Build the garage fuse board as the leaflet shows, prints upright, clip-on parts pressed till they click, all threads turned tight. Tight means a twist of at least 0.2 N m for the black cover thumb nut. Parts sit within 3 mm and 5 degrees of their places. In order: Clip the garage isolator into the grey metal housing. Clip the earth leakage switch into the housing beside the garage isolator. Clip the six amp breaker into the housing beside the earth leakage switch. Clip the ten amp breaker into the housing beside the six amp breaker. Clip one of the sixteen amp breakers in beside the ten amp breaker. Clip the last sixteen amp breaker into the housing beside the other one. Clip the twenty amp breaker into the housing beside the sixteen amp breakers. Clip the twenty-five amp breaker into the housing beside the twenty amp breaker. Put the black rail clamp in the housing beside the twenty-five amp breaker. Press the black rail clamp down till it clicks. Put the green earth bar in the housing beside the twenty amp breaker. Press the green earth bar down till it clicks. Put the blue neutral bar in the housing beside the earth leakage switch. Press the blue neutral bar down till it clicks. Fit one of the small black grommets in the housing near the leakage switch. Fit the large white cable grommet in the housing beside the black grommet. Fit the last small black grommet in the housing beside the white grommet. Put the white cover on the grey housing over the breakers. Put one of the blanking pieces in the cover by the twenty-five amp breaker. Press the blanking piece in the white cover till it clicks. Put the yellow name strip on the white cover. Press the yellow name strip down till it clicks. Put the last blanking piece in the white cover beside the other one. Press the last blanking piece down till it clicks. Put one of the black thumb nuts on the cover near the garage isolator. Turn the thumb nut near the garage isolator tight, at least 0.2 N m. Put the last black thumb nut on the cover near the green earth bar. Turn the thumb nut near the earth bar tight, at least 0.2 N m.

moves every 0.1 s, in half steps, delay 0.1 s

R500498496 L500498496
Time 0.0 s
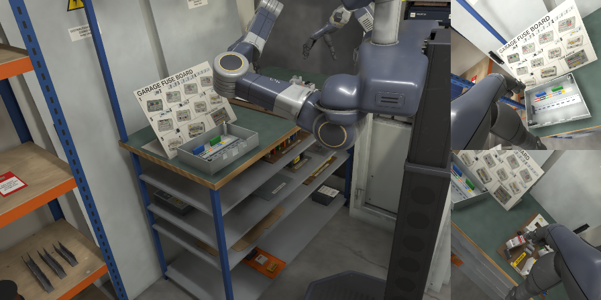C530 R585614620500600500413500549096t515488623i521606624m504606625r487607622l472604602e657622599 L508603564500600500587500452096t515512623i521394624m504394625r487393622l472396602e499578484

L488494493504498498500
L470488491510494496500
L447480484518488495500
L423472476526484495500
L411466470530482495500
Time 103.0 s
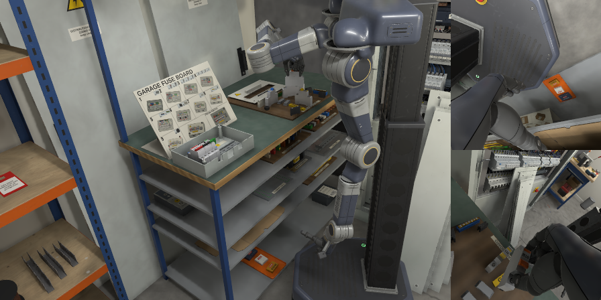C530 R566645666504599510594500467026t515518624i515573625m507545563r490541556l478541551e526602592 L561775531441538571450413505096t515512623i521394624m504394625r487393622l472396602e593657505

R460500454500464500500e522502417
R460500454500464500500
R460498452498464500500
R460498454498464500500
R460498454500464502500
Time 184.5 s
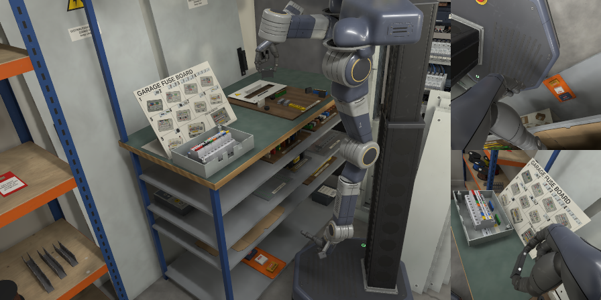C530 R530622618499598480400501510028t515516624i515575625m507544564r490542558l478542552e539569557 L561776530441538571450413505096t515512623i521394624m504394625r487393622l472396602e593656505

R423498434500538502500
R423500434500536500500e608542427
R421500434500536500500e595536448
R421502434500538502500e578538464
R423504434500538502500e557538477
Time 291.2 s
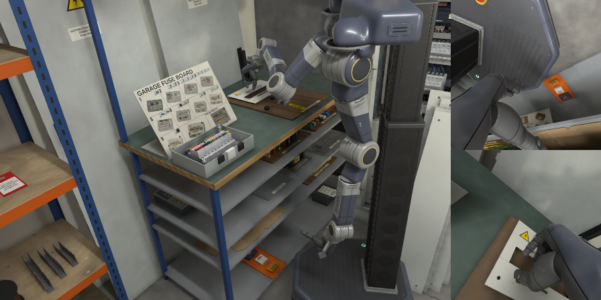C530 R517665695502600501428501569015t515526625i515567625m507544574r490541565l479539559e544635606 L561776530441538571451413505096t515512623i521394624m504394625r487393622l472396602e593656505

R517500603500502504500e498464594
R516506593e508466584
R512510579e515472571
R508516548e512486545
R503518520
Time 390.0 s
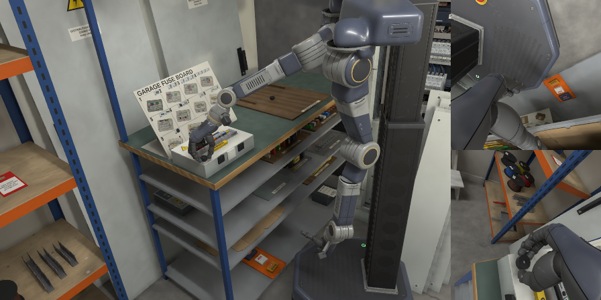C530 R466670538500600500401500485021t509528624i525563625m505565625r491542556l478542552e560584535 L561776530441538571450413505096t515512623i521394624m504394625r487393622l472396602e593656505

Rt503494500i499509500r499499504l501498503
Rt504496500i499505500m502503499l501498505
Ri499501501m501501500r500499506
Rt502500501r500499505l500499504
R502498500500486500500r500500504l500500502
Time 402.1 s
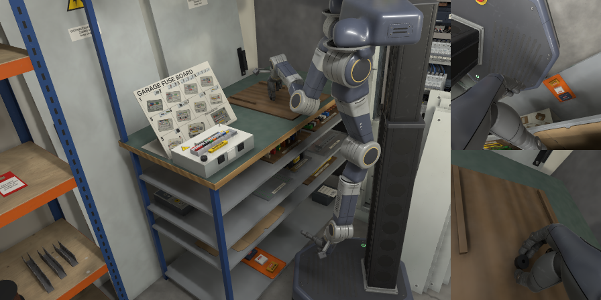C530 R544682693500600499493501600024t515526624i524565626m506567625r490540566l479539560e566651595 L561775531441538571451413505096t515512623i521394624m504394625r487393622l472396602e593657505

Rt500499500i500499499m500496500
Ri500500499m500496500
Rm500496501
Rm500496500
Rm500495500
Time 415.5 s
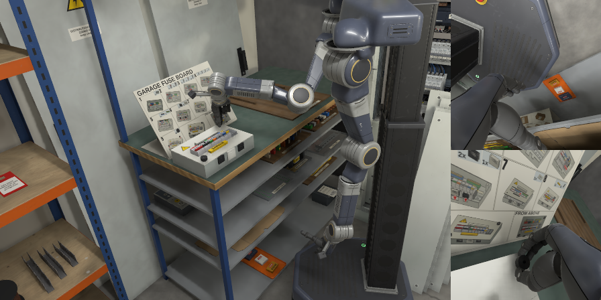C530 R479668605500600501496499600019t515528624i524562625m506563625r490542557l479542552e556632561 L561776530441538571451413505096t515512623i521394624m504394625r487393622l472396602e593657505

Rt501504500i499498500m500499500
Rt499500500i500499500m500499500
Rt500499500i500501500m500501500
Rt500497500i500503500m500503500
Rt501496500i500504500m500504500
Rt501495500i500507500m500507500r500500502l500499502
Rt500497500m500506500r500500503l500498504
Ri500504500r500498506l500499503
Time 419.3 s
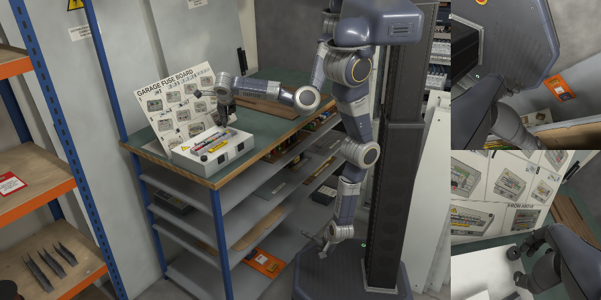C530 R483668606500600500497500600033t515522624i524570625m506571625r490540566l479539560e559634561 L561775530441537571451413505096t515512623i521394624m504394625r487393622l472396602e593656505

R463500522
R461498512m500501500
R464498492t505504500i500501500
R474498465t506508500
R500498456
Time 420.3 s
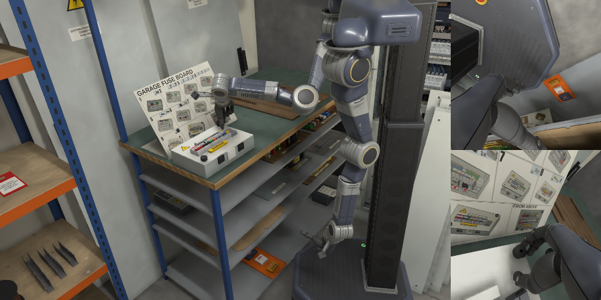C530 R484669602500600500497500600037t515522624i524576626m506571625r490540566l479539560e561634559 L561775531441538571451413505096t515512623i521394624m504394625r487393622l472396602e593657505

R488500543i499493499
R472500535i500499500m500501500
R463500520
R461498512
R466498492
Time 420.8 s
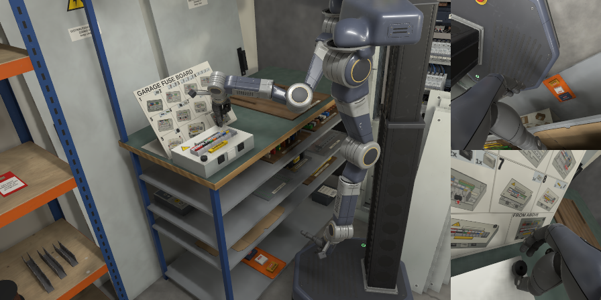C530 R477669608501600500496500600041t511515625i524571625m506572625r490540566l479539560e553631563 L561775530441538571451413505096t515512623i521394624m504394625r487393622l472396602e593657505

R476498467t505508500
R500500456
R532498465t500501500
R553498480e545522478
R562500491m499494499e549524480
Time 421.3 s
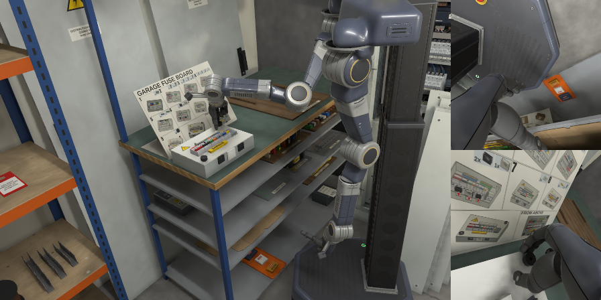C530 R477668601500600501497499600037t515523624i524572625m507579627r490540566l479539560e554630561 L561776530441538571450413505096t515512623i521394624m504394625r487393622l472396602e593657505

R548500506t500499500m499491498
R519502529i497490499m500497499
R490500542i498493499m500501500
R472500537i500499500m500501500
R463500522
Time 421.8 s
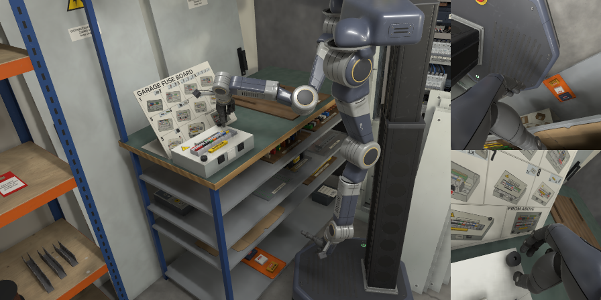C530 R481669608500600500497500600034t515521624i523570625m506572625r490540566l479539560e557633562 L561776530441538571450413505096t515512623i521394624m504394625r487393622l472396602e593657505

R461500510
R464498492t505505500i500501500
R474498467t505508499
R500500454
R534498466t500501500
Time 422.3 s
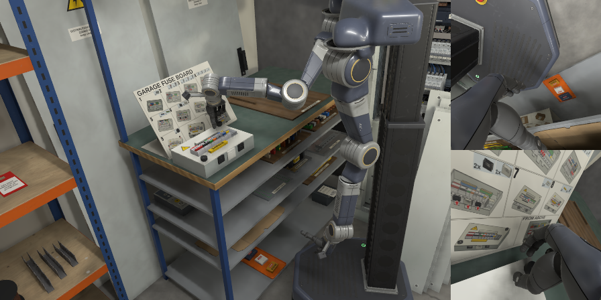C530 R474669603500600500497500600034t516523624i524572625m506572625r490540566l479539560e552629562 L561776530441538571450413505096t515512623i521394624m504394625r487393622l472396602e593657505

R555498483
R562500491t499499500m499494499e547526482
R538500502m499492499
R491500518i498490499
R469500523i499491499m501500500
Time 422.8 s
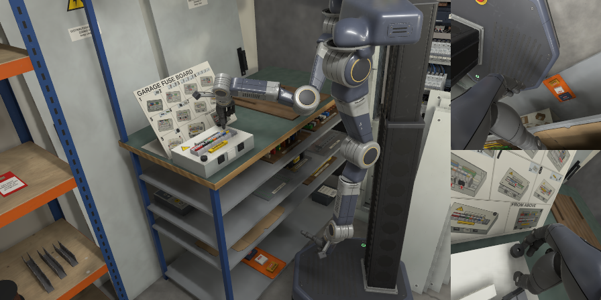C530 R483669602500600500497500600036t515522624i524576626m506571625r490540566l479539560e560634559 L561775531441538571451413505096t515512623i521394624m504394625r487393622l472396602e593657505

R479500513i499493499m500501500
R496500506i500499500m500501500
Ri500502500
hold
hold
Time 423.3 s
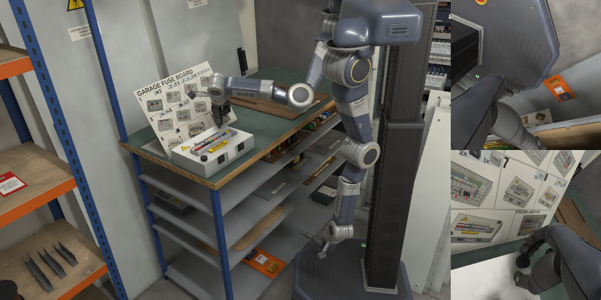C530 R479669605500600500497500600034t515522624i523570625m506572625r490540566l479539560e556632561 L561776530441538571450413505096t515512623i521394624m504394625r487393622l472396602e593657505

R520500509
R533500518
R513498521
R481498519
R461500514
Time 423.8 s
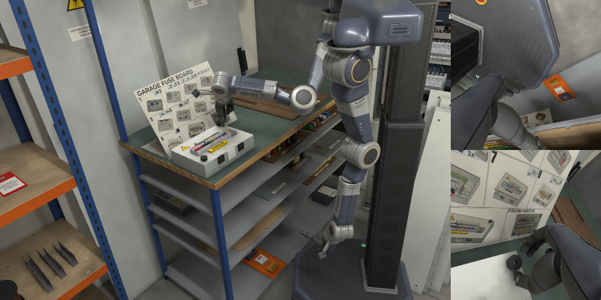C530 R482669608500600500497500600034t515522624i523571625m506572625r490540566l479539560e558634561 L561775530441538571451413505096t515512623i521394624m504394625r487393622l472396602e593657505

R458500504
R467500480t507506500
R484498457t506508500
R516498459t502503500e517500479
R545496474t499500500e539516476
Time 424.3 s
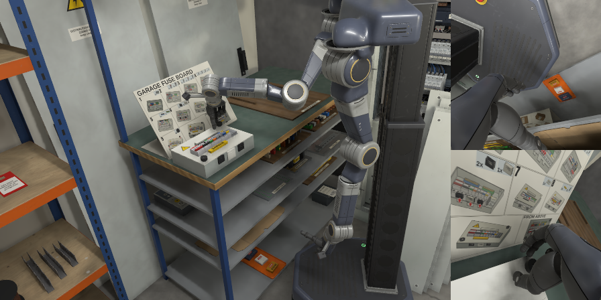C530 R475669602500600500497500600035t516523624i523571625m507574626r490540566l479539560e553629561 L561776530441538571450413505096t515512623i521394624m504394625r487393622l472396602e593657505

R561498487
R556500497m499492498
R533502518
R502502540i499491499m500499500
R478502541i500498500
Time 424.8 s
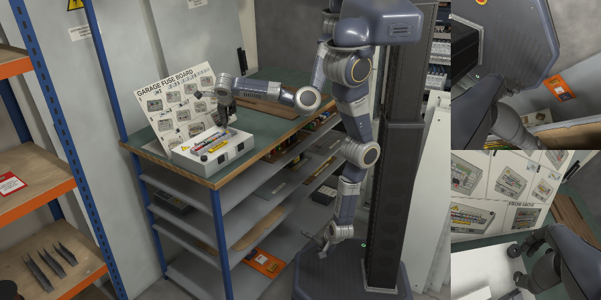C530 R484669605500600500497500600034t515522624i523571625m506571625r490540566l479539560e560635561 L561775530441537571451413505096t515512623i521394624m504394625r487393622l472396602e593657505

R467500526m500501500
R461498514m500501500
R462498504i500501500
R469498481t506507500
R484498457t505508500
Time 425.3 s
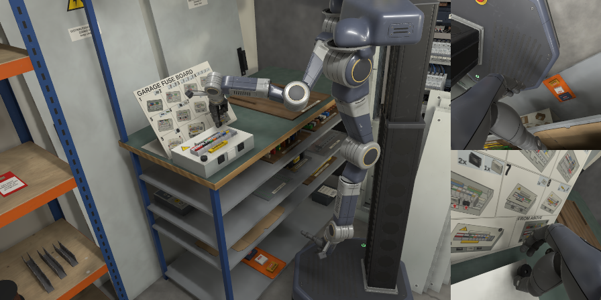C530 R475669608500600500497500600038t513518624i524571625m506572625r490540566l479539560e553631564 L561776530441537571451413505096t515512623i521394624m504394625r487393622l472396602e593657505

R518498459t501502500e519500477
R545498474
R559500487
R558500497m499492499
R535502518i498492500
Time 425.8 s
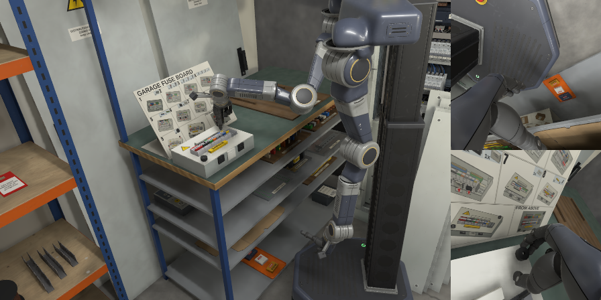C530 R482669601500600501497499600039t516522624i525580626m506574625r490540566l479539560e558632559 L561776531441538571450413505096t515512623i521394624m504394625r487393622l472396602e593657505

R502500540i499491499m500499500
R478500541i500498500
R467500526
R461500514
R462498504i500501500
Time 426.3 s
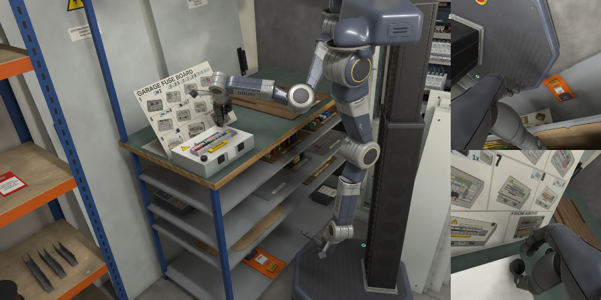C530 R479669608501600500497500600039t511517624i524571625m506572625r490540566l479539560e556633562 L561776530441538571450413505096t515512623i521394624m504394625r487393622l472396602e593657505

R469498481t505507500
R484500457t504508500
R518500459t501502500e519500477
R547496474
R561498487t499499500
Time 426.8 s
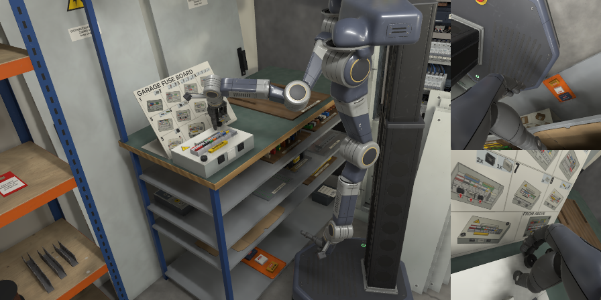C530 R478669602500600501497499600037t516523625i524572625m507579627r490540566l479539560e556631560 L561776530441538571450413505096t515512623i521394624m504394625r487393622l472396602e593657505

R556500497t499499500m499492498
R533502518i498491499
R502502540i498491499m500499500
R478500541i500497500
R467500526i500501500m500501500
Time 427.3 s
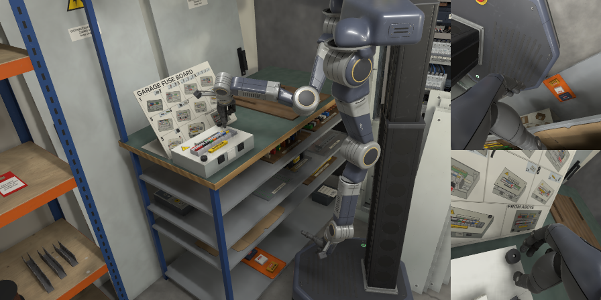C530 R483669607500600500497500600034t515522625i523571625m506571625r490540566l479539560e560635561 L561775530441537571451413505096t515512623i521394624m504394625r487393622l472396602e593656505

R463498514
R462498504
R469500481t506507499
R484500457t505508499
R516498459t502502500e519500477
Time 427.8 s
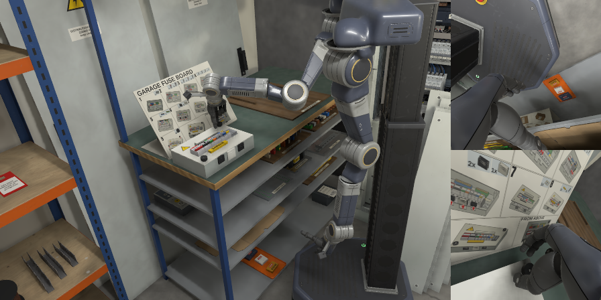C530 R474669606501600500497500600035t515521624i524572625m506572625r490540566l479539560e552630564 L561776530441538571450413505096t515512623i521394624m504394625r487393622l472396602e593657505

R545496474t500500501
R561498487t499499500
R554500495m499492499
R516502511i498492500
R473500523500494500500i499490499m500499500
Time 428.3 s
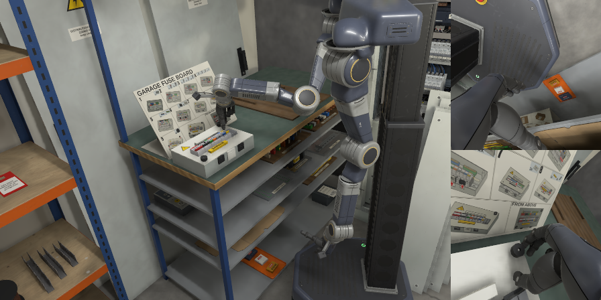C530 R484669602500600500497500600037t515522624i524578626m506572625r490540566l479539560e561634559 L561775531441538571451413505096t515512623i521394624m504394625r487393622l472396602e593657505

R471500519498466500500i499492499
R490502508498436500500m500501500
R502498504500422500500i500501500e552542508
R506496502502420500500i501503500
R504498500500420502500
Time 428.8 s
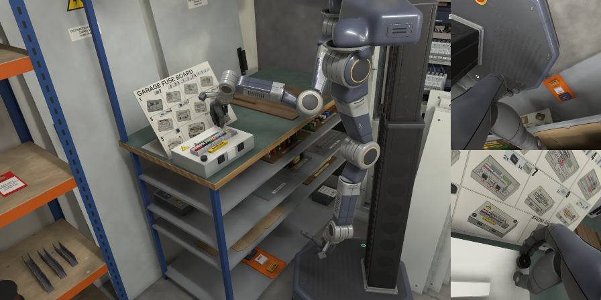C530 R479669605501600500444500583034t515522624i523570625m506572625r490540566l479539560e567641563 L561775530441538571451413505096t515512623i521394624m504394625r487393622l472396602e593657505

R502500500500424502500
R500498502500454500500
R502498502500484500500
hold
hold
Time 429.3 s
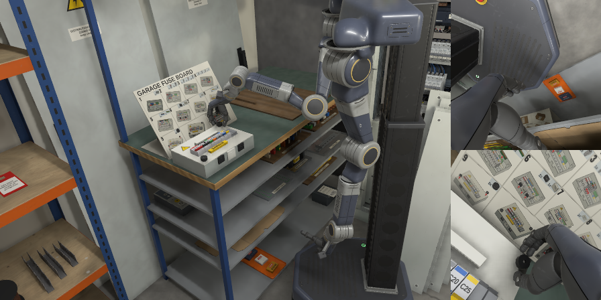C530 R479669605500600500418500557034t515522624i524571625m506572625r490540566l479539560e570645567 L561776530441538571450413505096t515512623i521394624m504394625r487393622l472396602e593657505

Rt500503500i500497500m500496500
R502500500t500504500i500496500m500495500
Rm500495500
Rt500503500i500496500m500495500
Rt500503500m500495500
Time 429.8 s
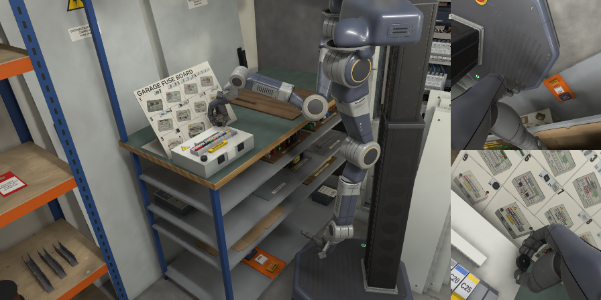C530 R479669605500600500418500557026t515526624i524567625m506567625r490540566l479539560e570645567 L561776530441538571450413505096t515512623i521394624m504394625r487393622l472396602e593657505

Rt500503501i500496501m500500499
Rt500503500i500496500m500501499
Rt500504500i499500500
Rt500505500
Rt500505499i499495499m500498500r500500499
Rt501514495i499489497m500493497r500500497l500500498
Rt502519493i499486496m500490496
R502498500500504500500r500500497l501500497
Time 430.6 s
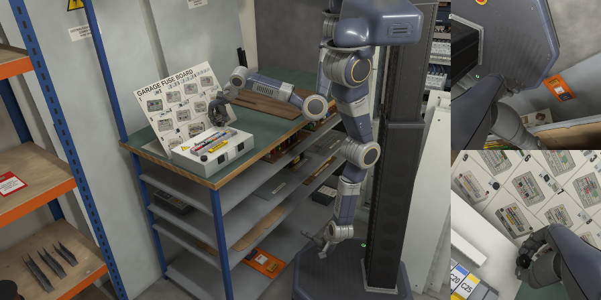C530 R479669605500600500418500557019t515531624i524565626m506566625r490540565l479539559e570645567 L561776530441538571450413505096t515512623i521394624m504394625r487393622l472396602e593657505

R502498500500522500500t501519493m499491497r500500497
R502498500500542500500r500500497l501501497
R502498500500552500500r500500497e483476475
R504498500500552500500t503518494m500491497r500500497l500500498
R504498502500552500500r500501497l500500498
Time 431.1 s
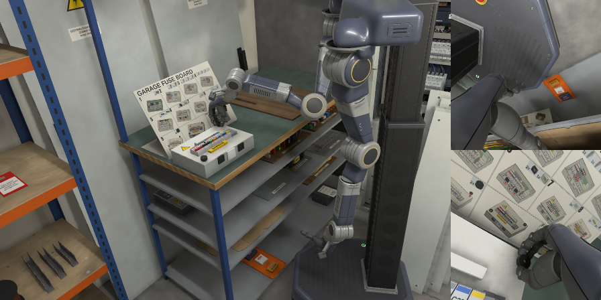C530 R479669604500600500440500580017t514532624i525563625m506566625r490540560l479540554e567641563 L561776530441538571450413505096t515512623i521394624m504394625r487393622l472396602e593657505

R504498502500552500500t504519493i497488496m500490496l500500498
R504498500500552500500t504523492i497486496m500489496r500501498l500501498
R504498500500548500500t503520493i497488496m500491497r500501498
R504498500500530498500t503523491i497486495m500489496r500501499l500501499
Rt503525490i497484494m499488495r500501499l500501499
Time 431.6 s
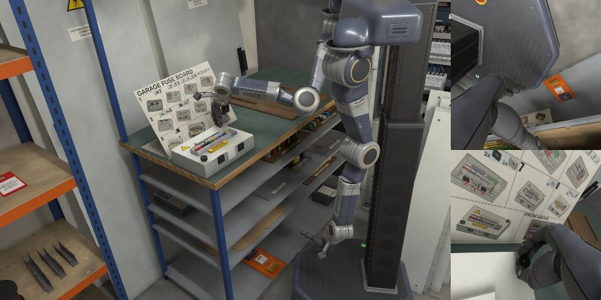C530 R479669605499600500480500598017t515532624i525563626m506565625r490541557l478541552e560635561 L561776530441538571450413505096t515512623i521394624m504394625r487393622l472396602e593657505

R506498500500502500500t504527489i497484494m499487495r499502499
hold
hold
Rt502520492i497488496m500491496
Rt500507498i499496499m500497499
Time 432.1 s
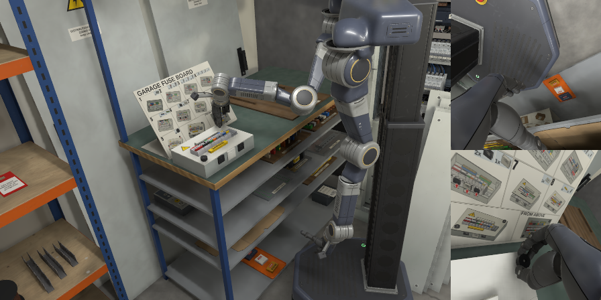C530 R479669605500600501485499599016t516532624i525563625m505564625r490543556l478542551e559634561 L561776530441538571450413505096t515512623i521394624m504394625r487393622l472396602e593657505

Rt500499500i500501500m500501500
Rt500498500i500502500m500502500
Rt500497500i500502500m500503500
Rt499497500i500503500m500504500
Rt499493500i499507499m500505500r500498504l501499504
Ri498506499m501503500r500499504l500499503
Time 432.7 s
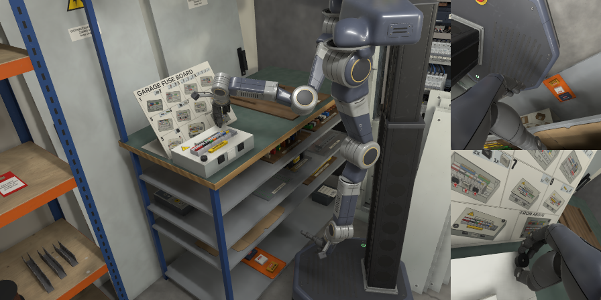C530 R479669605500600501485499599024t516528624i526567626m505568625r490543556l478542551e559634561 L561775530441538571451413505096t515512623i521394624m504394625r487393622l472396602e593657505

Ri498503500r500498506l501498506
Rr500500504l500499503
R502498500500502500500r500500504l500500503
R502498500500514500500r500500502l500500502
R504500502500524500500r500500502l501499502
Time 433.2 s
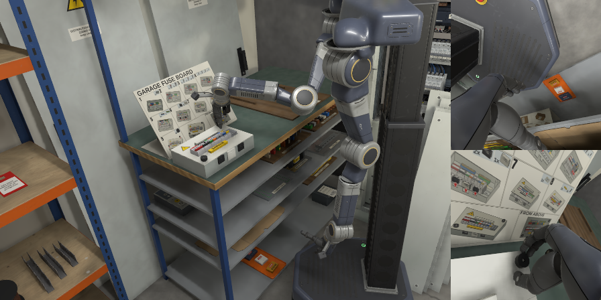C530 R479669605500600500487500599034t515522624i524572625m506571625r490541564l478540557e558633561 L561776530441538571450413505096t515512623i521394624m504394625r487393622l472396602e593657505

R520500509500516500500r500500502l501500501e498494494
R529500517l501500501
R509500518r500499501
R481500517
R463500514
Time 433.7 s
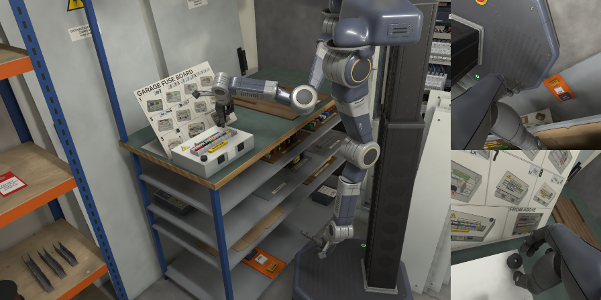C530 R482669607500600500496500600034t515522624i524572625m506571625r490541566l479539559e558633561 L561775530441538571451413505096t515512623i521394624m504394625r487393622l472396602e593657505

R458498506
R465498480500502502500
R484498457t505507500
R518498459t501502500
R545498474
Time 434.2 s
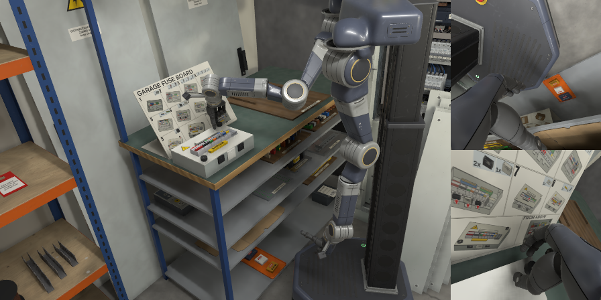C530 R473670604500600500497500600035t515522624i524572625m506571625r490540566l479539559e552628562 L561776530441538571450413505096t515512623i521394624m504394625r487393622l472396602e593657505

R559500487m499498500
R560500495t499499500m498492499e543524486
R537502518i497493499m499491498e518512497
R506500540i497489499m500498499e489500512
R480500541
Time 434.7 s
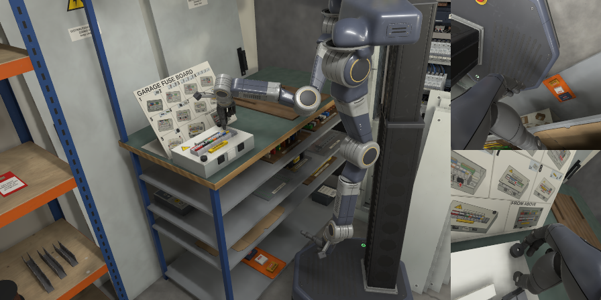C530 R484669604500600500497500600035t515522624i524573625m506570625r490540566l479539559e560634560 L561775530441537572451413505096t515512623i521394624m504394625r487393622l472396602e593656505

R465502528i500499500m500502501
R461500516i501502500
R462498504
R467498478t510507500
R482498457t508509500
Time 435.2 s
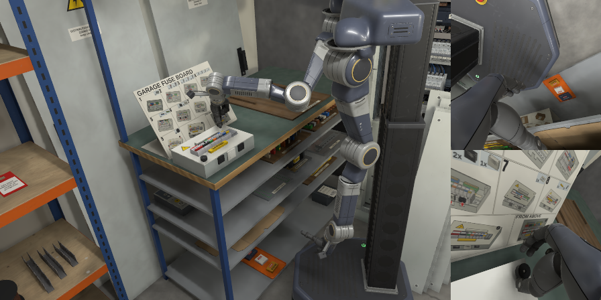C530 R475669608500600500497500600039t513518624i524572625m506572626r490540566l479539559e552629563 L561776530441538571451413505096t515512623i521394624m504394625r487393622l472396602e593656505

R516498459t502503500
R545498474t499500500
R561498487m500498499e547526480
R556500495m499492498e541522484
R518502511i497494500m499491498
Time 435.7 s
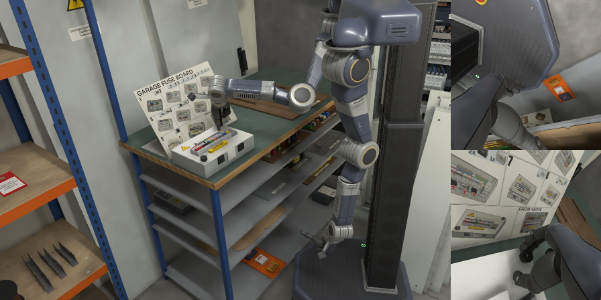C530 R481669601499600501496499600040t516522624i527579626m507575626r490540566l479539559e561633558 L561776531441538571450413505096t515512623i521394624m504394625r487393622l472396602e593657505

R477500523498494498500i497490499m500498499
R473500521500466498500i498491499m500501500
R488500509500436500500i499497499
R500498502500422502500i500501500
R506498500500420502500i501503500
